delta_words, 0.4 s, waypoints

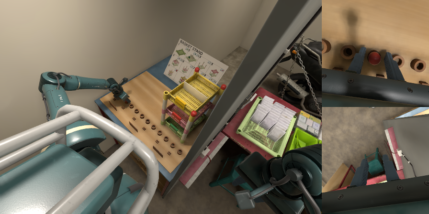R 232 425 54, 0 100 0, -59 0 81, 32. L -194 857 664, 26 94 23, 70 -2 -71, 41. Base. Camera 897, 4 82 58, 100 -5 0

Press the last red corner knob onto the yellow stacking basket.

R right 0 L left 2 down 1 near 2 close 40 B500500500
